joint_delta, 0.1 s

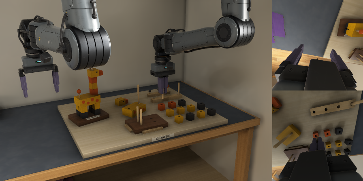R joints -12 1 -8 94 7 -82 4, 347 -207 105, 0 0 -100, -4 -100 0, 7. L joints -18 -3 10 114 1 -96 -12, 320 300 200, 0 0 -100, 0 -100 0, 94. Torso joints 771. Base. Camera -684 421 522, 85 -41 -33, -44 -90 -2

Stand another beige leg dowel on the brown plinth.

R459523412535541507549493 B500500500
